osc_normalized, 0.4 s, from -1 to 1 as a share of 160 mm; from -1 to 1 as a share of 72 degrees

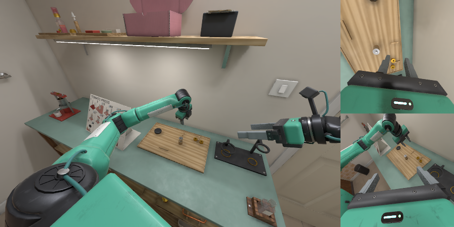R 510 -16 385, 13 81 -58, 91 -33 -25, 110. L 667 300 178, 30 3 -95, 95 -11 29, 41. Base. Camera 128 50 657, 67 46 -58, 56 -83 0

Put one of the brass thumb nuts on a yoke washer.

[0.000, 0.000, 0.000, 0.000, 0.000, 0.000, -1.00, 0.086, -0.237, -0.240, -0.056, 0.132, 0.172, 0.25, 0.000, 0.000, 0.000]
